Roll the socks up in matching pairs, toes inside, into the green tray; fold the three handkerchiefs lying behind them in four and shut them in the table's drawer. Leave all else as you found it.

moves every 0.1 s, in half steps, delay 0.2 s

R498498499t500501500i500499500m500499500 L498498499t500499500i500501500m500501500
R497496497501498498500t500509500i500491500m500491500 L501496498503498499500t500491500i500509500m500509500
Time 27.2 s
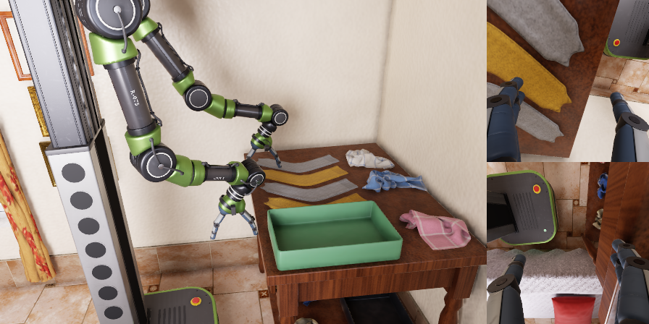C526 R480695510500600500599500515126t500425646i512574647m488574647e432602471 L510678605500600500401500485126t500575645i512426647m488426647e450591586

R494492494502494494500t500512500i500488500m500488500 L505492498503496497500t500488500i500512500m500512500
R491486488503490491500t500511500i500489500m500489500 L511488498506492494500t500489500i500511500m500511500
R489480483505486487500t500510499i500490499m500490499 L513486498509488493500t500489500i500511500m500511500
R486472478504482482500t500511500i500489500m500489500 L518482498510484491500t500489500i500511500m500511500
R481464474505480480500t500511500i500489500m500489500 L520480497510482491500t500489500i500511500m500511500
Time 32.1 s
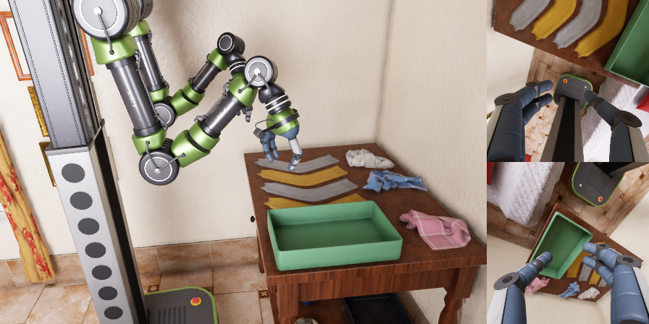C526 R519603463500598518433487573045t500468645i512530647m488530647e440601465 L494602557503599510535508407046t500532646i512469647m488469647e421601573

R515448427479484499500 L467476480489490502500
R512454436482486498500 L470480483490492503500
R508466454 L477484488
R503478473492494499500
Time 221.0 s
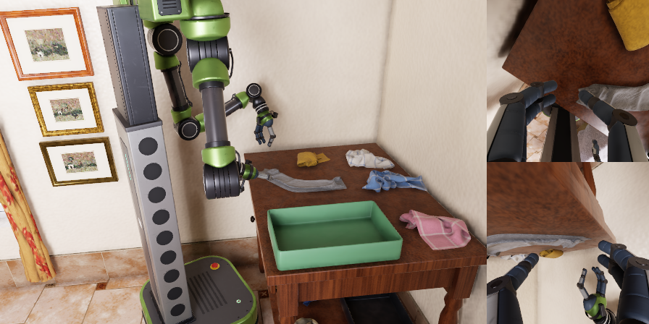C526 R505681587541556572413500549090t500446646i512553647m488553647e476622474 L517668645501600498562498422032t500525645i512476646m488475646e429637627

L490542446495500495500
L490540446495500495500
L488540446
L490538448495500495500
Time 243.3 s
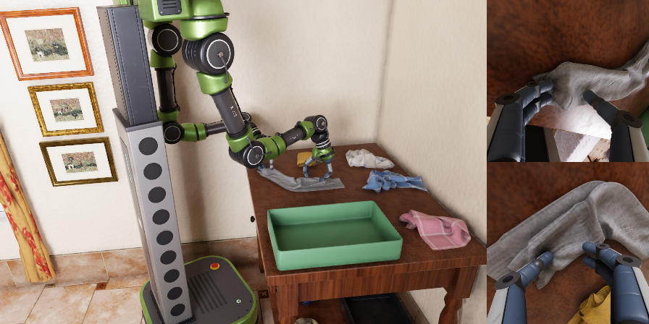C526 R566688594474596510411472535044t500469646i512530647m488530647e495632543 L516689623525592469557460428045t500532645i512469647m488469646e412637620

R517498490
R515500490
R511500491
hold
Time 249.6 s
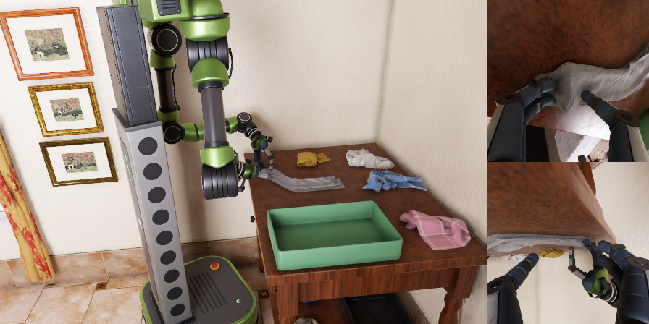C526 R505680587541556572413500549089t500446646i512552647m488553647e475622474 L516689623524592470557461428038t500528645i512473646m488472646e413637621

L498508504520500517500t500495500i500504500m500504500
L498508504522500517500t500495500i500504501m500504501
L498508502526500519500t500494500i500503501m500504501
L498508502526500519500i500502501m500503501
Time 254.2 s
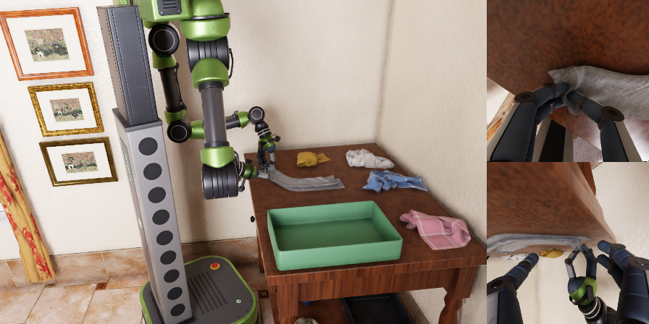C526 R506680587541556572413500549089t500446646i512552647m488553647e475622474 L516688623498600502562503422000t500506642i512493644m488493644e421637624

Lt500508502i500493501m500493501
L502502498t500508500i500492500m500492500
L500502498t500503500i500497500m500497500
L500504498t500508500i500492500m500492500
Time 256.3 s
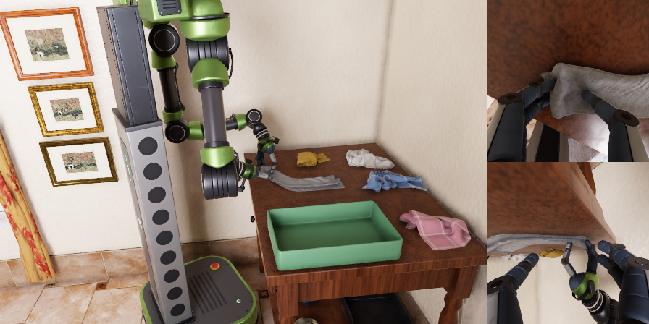C526 R505680587541556572413500549089t500446646i512552647m488553647e475622474 L517691622503600495562494422039t500529646i512473647m488472647e419637623

Li500499500
hold
hold
Lm500499500
Lt500501499i500499501
hold
hold
Li500498501
hold
Lt500500501
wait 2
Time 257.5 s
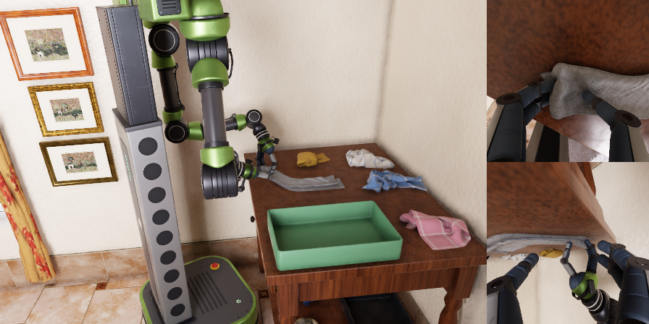C526 R505680587541556572413500549089t500446646i512552647m488553647e475622474 L517691622503600496562495422040t500530646i512472646m488472647e419637623

Lt500498500i500500501m500501500
L500504498t500493498i500504500m500505499
L500504496t500482494i500513497m500514496
L503504494t500473489i500522494m500522493
L503502494t500472487i500524492m500524492
L505500495t500480491i500519494m500518494
L503500494500500500500t500490497i500511497m500511498
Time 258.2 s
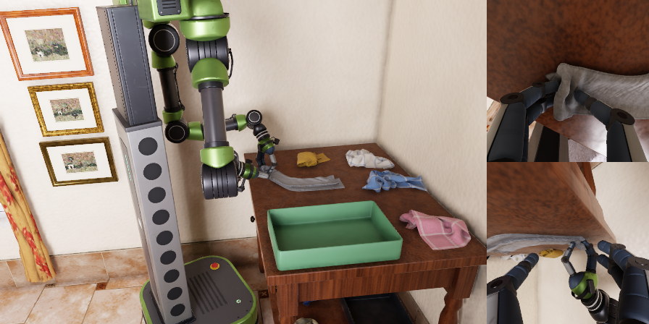C526 R505680587541556572413500549089t500446646i512552647m488553647e475622474 L517692622503600496562495422013t500513641i512483644m488484643e419637623

L503502492t500492498i500509498m500508498
L503506492t500492498m500508498
L503506492t500490497i500510497m500509497
L503506494t500490496m500510496
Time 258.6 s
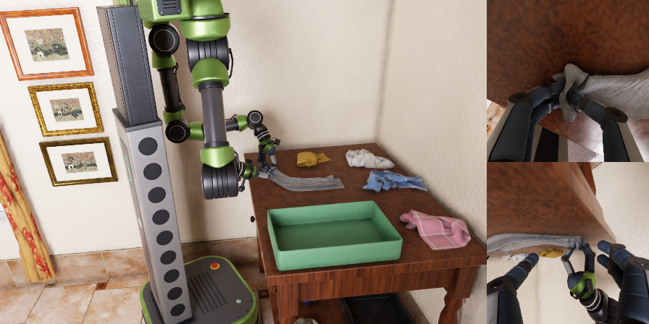C526 R505680587541556572413500549089t500446646i512552647m488553647e475622474 L518692621503600496562495422000t500507639i512489643m488491643e420637623

L503506494t500483491i500517493m500516493
L503506494t500482490m500517492
L503504494i500519492m500518492
L503504494t500481490
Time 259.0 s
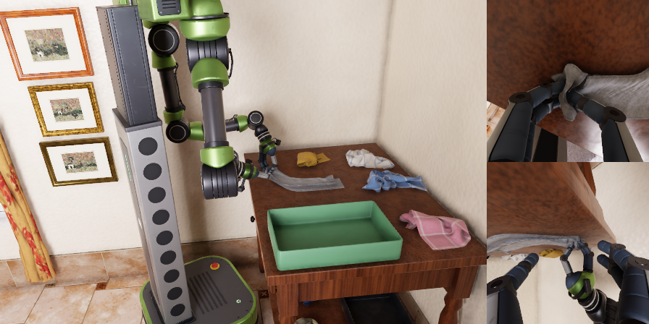C526 R505680587541556572413500549089t500446646i512552647m488553647e475622474 L519692620503600496562495422000t500506640i512489644m488490644e421637624

L503504492t500481489
L503506492m500518491
Lm500519491
L500504496
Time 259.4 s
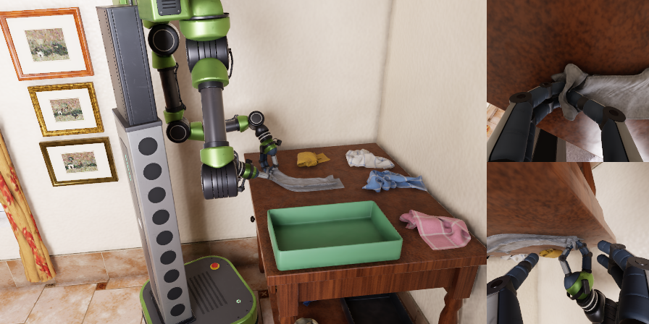C526 R505680587541556572413500549089t500446646i512552647m488553647e475622474 L519692619503600496562495422000t500506640i512489644m488491644e421637624

hold
hold
L498506500
hold
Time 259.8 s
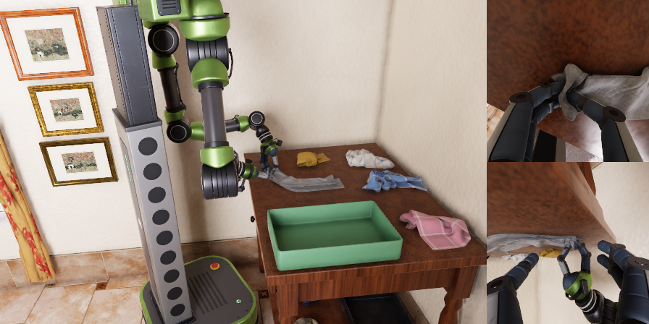C526 R505680587541556572413500549089t500446646i512552647m488553647e475622474 L520692618503600496562495422000t500506640i512489644m488491644e422637624

hold
L498496500504500502500i500520492
L496492502505500507500
L496484503513500512500i500520491
L496478503518500516500t500480489
L498474504524500519500
L496474502526500519500t500480488
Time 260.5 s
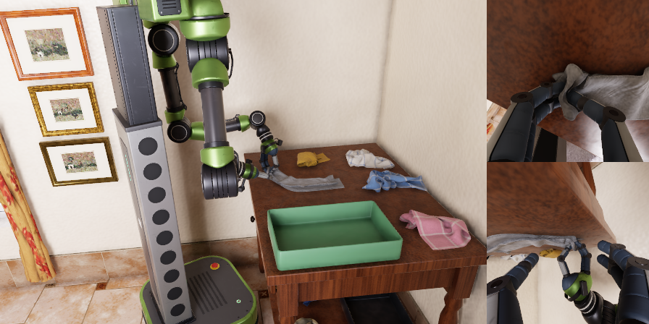C526 R506680587541556572413500549089t500446646i512552647m488553647e475622474 L519691619500600498562499422000t500507641i512489645m488491644e423637624

L498480502520500515500i500520490
L498486502
L498494502505500505500
Lt500480488
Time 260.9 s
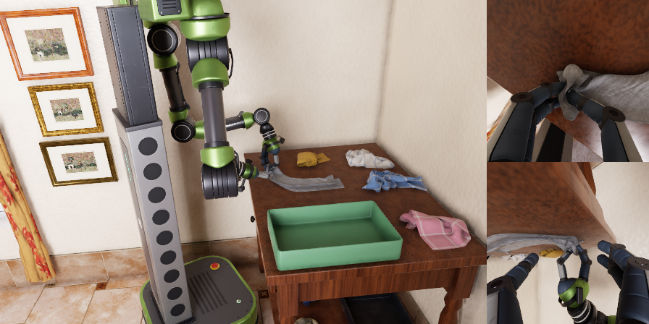C526 R506680587541556572413500549089t500446646i512552647m488553647e475622474 L519687619491599511561514422000t500506641i512489645m488491644e427637624

hold
hold
L498498500502500500500
L500496498507500505500
L500494496513500510500
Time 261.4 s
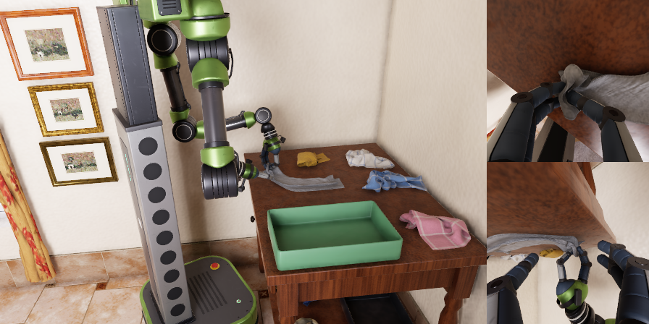C526 R506680587541556572413500549089t500446646i512552647m488553647e475622474 L519687620489598513561517423000t500506641i512489645m488491644e429637624

L503492492520500517500
L505492489526500521500
L510490487531500524500
L510490485533500524500
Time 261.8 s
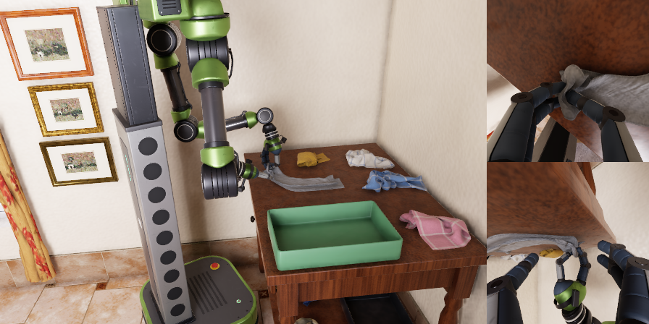C526 R505680587541556572413500549089t500446646i512552647m488553647e475622474 L519686619485597519560524424000t500506641i512489645m488491644e431637623

L510490485533500524500
L512492483533500526500
L512494481533500526500
L514496482533500526500
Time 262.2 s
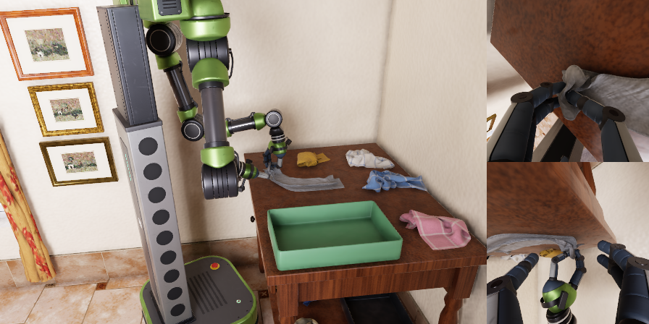C526 R506680587541556572413500549089t500446646i512552647m488553647e475622474 L520685618473590535556544430000t500506640i512489645m488491644e441635621

L515498480531500524500
L515500478531500524500
L515502476531500524500
L517504476533500524500t500481489
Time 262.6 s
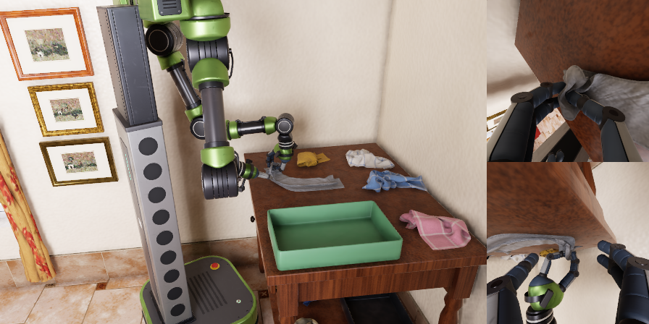C526 R506680587541556572413500549089t500446646i512552647m488553647e475622474 L523684615461577549548563439000t500505640i512489645m488491644e452632617

L515504478530500522500
L514506482526500519500
L508504487
L503502492509500507500m500519490
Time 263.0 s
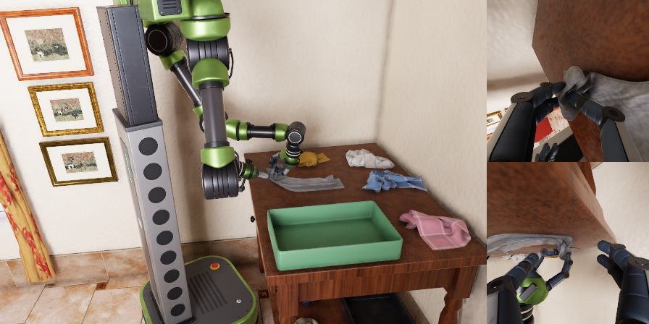C526 R506680587541556572413500549089t500446646i512552647m488553647e475622474 L525685612451562562539579452000t500505640i512489645m488491644e463626611

hold
hold
L498498502
hold
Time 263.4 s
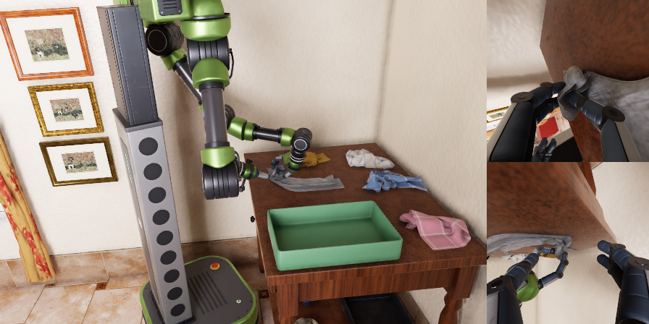C526 R506680587541556572413499549089t500446646i512552647m488553647e475622474 L526685610448554566534584458000t500505640i512489645m488491644e469622607

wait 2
L502504496491500493500
L507508491484500486500
L512510487476500481500
L512510485476500481500m500519491
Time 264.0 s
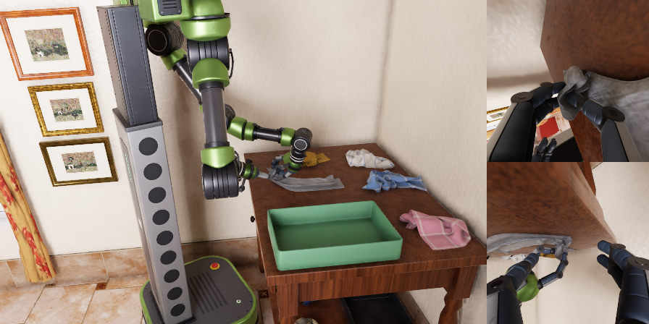C526 R506680587541556572413499549089t500446646i512552647m488553647e475622474 L526685610448555566534584457000t500505640i512489645m488491644e469622607

L510504487478500483500t500488494i500514494m500513494
L505500491483500488500t500502502i500503499m500501499
L505498493t500512505i500494502m500492502
L503500492495500495500t500515505i500492502m500490502
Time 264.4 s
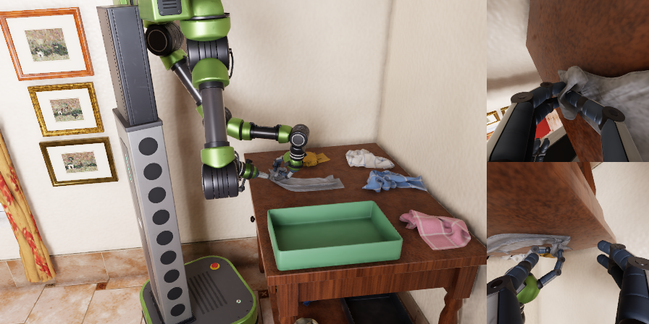C526 R506680587541556572413500549089t500446646i512552647m488553647e475622474 L529687608454567558542574448000t500505640i512489645m488491645e465625610

L505500493491500493500t500516504i500490502m500489502
L505500491486500486500t500507502i500495501m500494501
L505498493476500481500t500502500i500498500m500498500
L505496491473500477500t500499500
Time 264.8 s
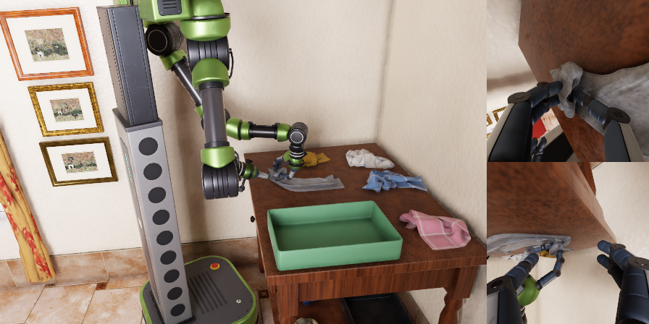C526 R506680587541556572413499549089t500446646i512552647m488553647e475622474 L530687606456572555544570444019t500519645i512483647m488482646e464626610

L505494493469500476500m500501500
L505492491471500476500t500499500
L503494494478500483500
L500496496487500488500
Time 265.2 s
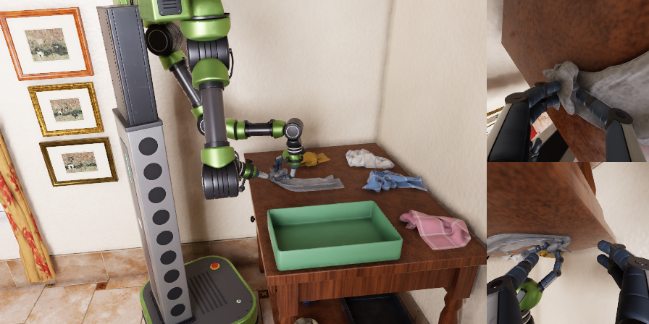C526 R506680587541556572413500549089t500446646i512552647m488553647e475622474 L531687604465582544551557435023t500521646i512481647m488480647e458629613

hold
hold
hold
L498498502
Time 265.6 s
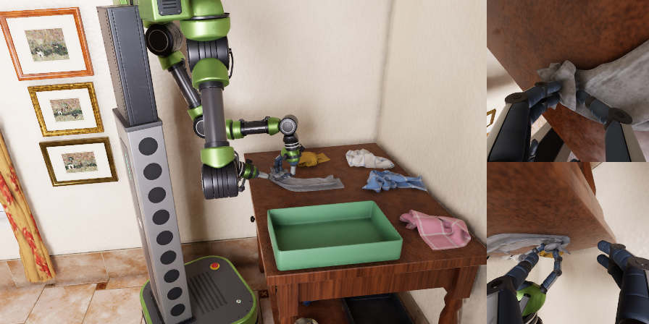C526 R506680587541556572413499549089t500446646i512552647m488553647e475622474 L532687603472589536555546430023t500520646i512481647m488481647e454631615

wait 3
L498498502
hold
hold
L498498502487500492500
L496496502476500483500
L496494503465500474500
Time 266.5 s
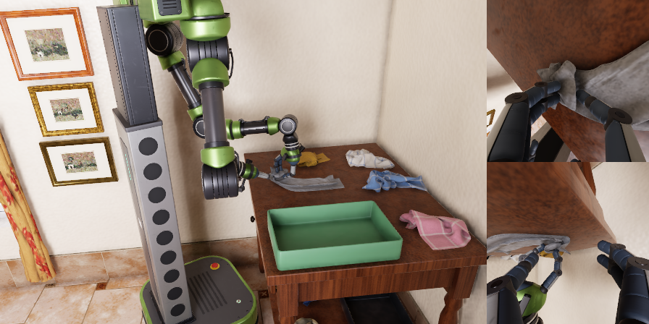C526 R506680587541556572413499549089t500446646i512552647m488553647e475622474 L532687603472589536555546430022t500520646i512481647m488481647e454631616

L496492503461500469500
L496490503461500469500
L496490502463500471500
L496490502465500474500
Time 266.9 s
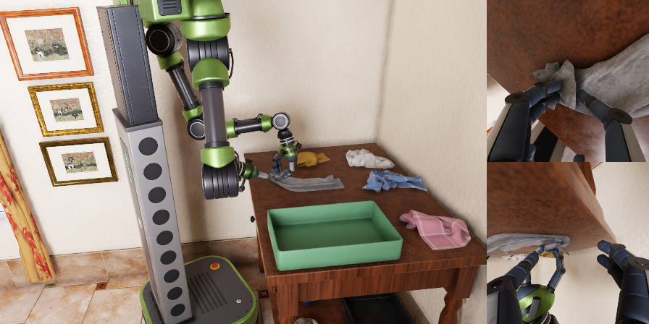C526 R506680587541556572413500549089t500446646i512552647m488553647e475622474 L532686603484597520560525424022t500520646i512481647m488481647e447633619

L496488503467500474500
L493482507471500476500
L491474509476500481500t500501500i500499500m500499500
L486470516491498493500
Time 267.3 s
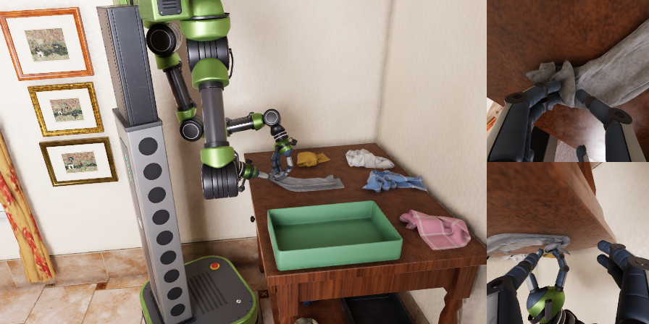C526 R506680587541556572413499549089t500446646i512552647m488553647e475622474 L532685603498600501562502421022t500520646i512481647m488481647e437636622

L481468522505498505500t500503500i500497500m500497500
L474476529511500509500i500498500
L470482535t500503500i500497500m500497500
L465494540498500498500t500504500i500496500m500496500
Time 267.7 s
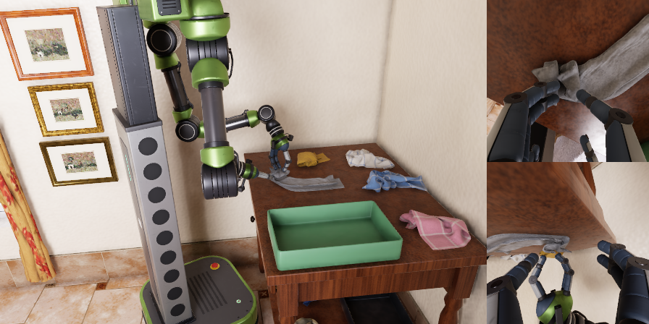C526 R505680587541556572413500549089t500446646i512552647m488553647e475622474 L530680606502600496562496422026t500522646i512479647m488479647e432637623

L465502542489500491500
L469508537482500484500t500503500i500497500m500497500
L476512529478500481500m500498500
L481514522476500481500
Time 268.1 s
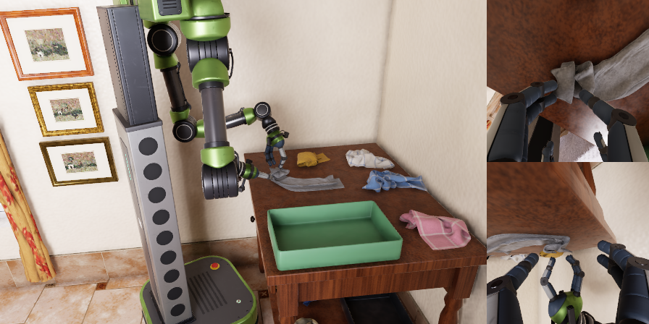C526 R506680587541556572413499549089t500446646i512552647m488553647e475622474 L525679611503600495562495422034t500526646i512475647m488475647e429637624

L486512516478500481500
L491510511484500486500
hold
hold
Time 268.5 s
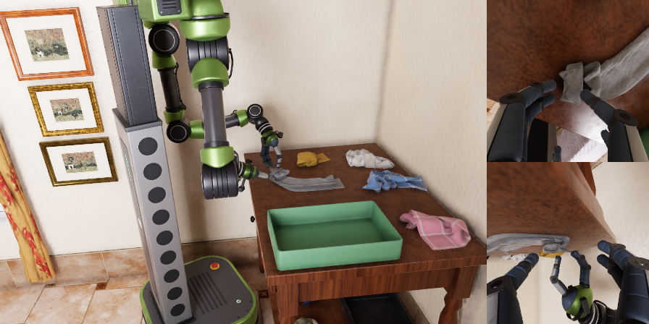C526 R505680587541556572413500549089t500446646i512552647m488553647e475622474 L523681615513598483561479423036t500527646i512474647m488474647e421637624

L498500502
hold
hold
L500516496495500495500t500498500i500501500m500501500
L503534492489500493500
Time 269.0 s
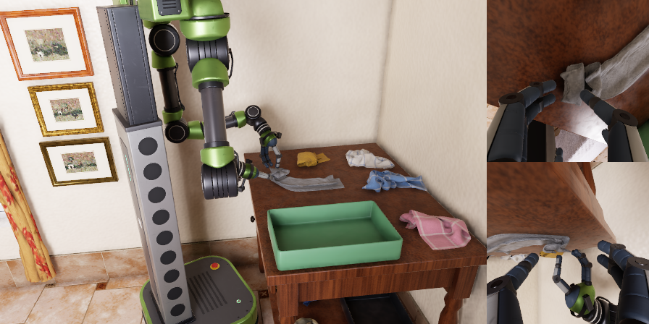C526 R506680587541556572413500549089t500446646i512552647m488553647e475622474 L523682615515597480560475424036t500527646i512474647m488474647e419637623

L503544492487500490500
L500542496t500499500i500501500m500501500
L500530498i500501500m500502500
L498520500t500497500i500503500m500503500
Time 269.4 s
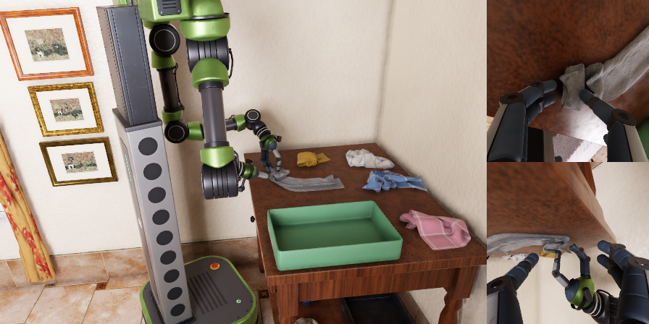C526 R505680587541556572413500549089t500446646i512552647m488553647e475622474 L523687614518595476559470425034t500526646i512475647m488475647e418637623

L500510498498500498500t500494498i500504499m500504499
L500506498495500495500t500496500i500504500m500504500
L500504496493500493500t500494499i500505499m500505499
L500502496489500491500t500488496i500510497m500510497
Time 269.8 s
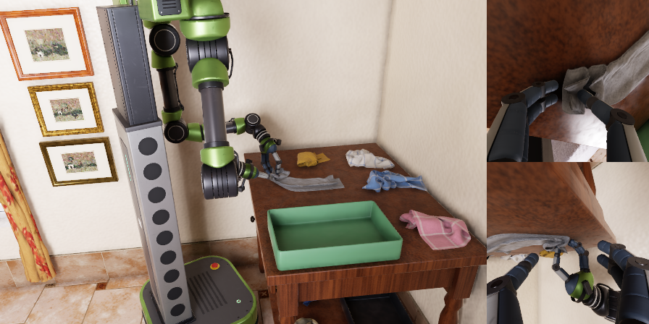C526 R505680587541556572413500549089t500446646i512552647m488553647e475622474 L524690614520595474559468426027t500522645i512478646m488478646e418637623

L500500496489498491500t500498500i500502500m500502500
L502500496487500490500t500490497i500508498m500508498
L502500496485500488500t500482491i500515494m500515494
L502502496483500488500t500475486i500521491m500521491
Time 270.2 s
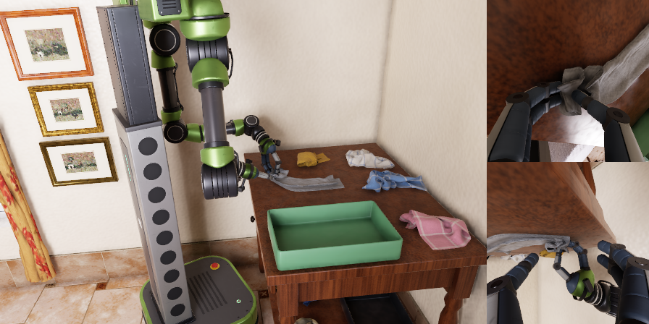C526 R505680587541556572413500549089t500446646i512552647m488553647e475622474 L524690613524592469557461428014t500515644i512484645m488484645e417637623

Lt500484492i500514495m500514495
Lt500492497i500508497m500509497
Lt500496499i500505499m500505499
Lt500493498i500506498m500507498
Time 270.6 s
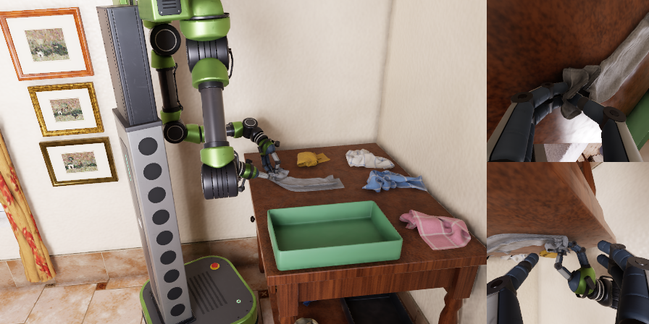C526 R505680587541556572413500549089t500446646i512552647m488553647e475622474 L525690612529588463555453431000t500506640i512491643m488491643e417637623

Lt500484492i500514494m500515494
Lt500480489i500518492m500518492
Lt500480488i500518491m500519491
Lt500480488i500518491
Li500518491
L498498500500500498500
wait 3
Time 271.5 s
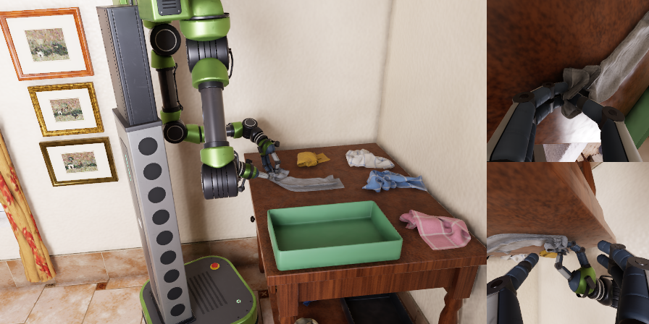C526 R505680587541556572413500549089t500446646i512552647m488553647e475622474 L525690612529588462555452431000t500506641i512492644m488492644e417637622

hold
hold
L500500500
L500500498
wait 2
L500496498507500505500
L502490496515500512500
L505484495524500519500
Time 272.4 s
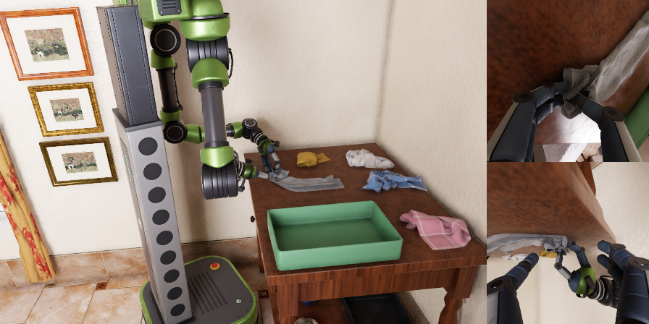C526 R505680587541556572413500549089t500446646i512552647m488553647e475622474 L525690612530588462555452431000t500506641i512492644m488492644e416637622

L505480493529500524500
L507480491531500526500
L507480491533500526500
L509480489533500526500
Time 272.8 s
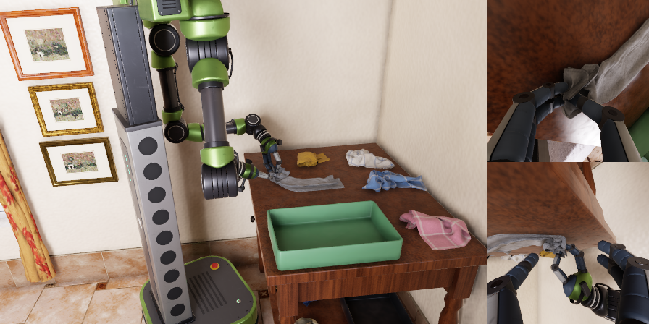C526 R505680587541556572413500549089t500446646i512552647m488553647e475622474 L525688612521594473558466426000t500506641i512492644m488492644e418637623

L507480489535500526500t500480488
L510480487535500526500
L510484487535500526500
L510484487535500526500t500480488
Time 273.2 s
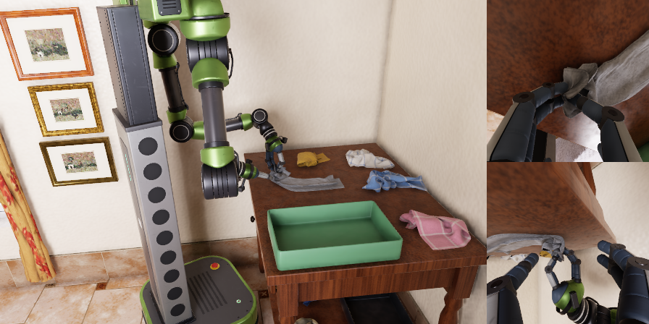C526 R506680587541556572413500549089t500446646i512552647m488553647e475622474 L526686610507599491562488422000t500505641i512492644m488492644e425637624

L510486485535498526500
L512486485535498526500
L512490483535500528500
L512490481535500528500m500519490
